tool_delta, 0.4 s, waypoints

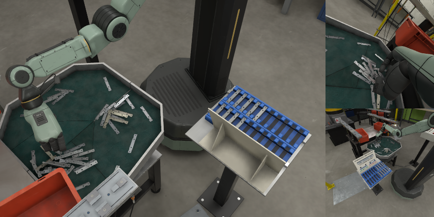R -362 930 522, 0 100 0, 48 0 -88, 6, tips 22 38 129, 24 74 131, 8 52 89, -13 48 80. Base. Camera 1010, -1 81 58, 100 1 0

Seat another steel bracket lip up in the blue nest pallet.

R543501536498500500501t500499501i500500500m500500500r500500500 B500500500
